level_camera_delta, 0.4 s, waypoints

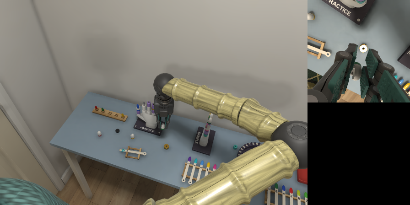R 45 865 675, 0 100 0, 100 0 -6, 17. Base. Camera 1824, 0 74 68, 100 0 0

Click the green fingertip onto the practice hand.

R460450550500421500492 B500500500
